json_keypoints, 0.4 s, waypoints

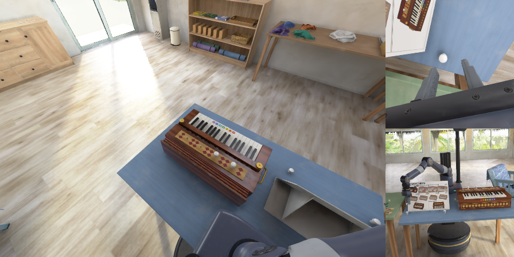R 572 -393 126, 0 1 -100, 81 58 0, 44. Base. Camera 2 198 775, 50 38 -78, 61 -79 0
{"arm": {"points": [572.6, -394.2, 245.7, 545.9, -412.1, 125.7, 598.4, -374.8, 125.8]}, "base": [0.0, 0.0, 0.000]}

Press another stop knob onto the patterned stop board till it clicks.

{"arm": {"points": [578.0, -415.5, 202.8, 550.3, -432.1, 82.8, 605.8, -399.7, 82.7]}}
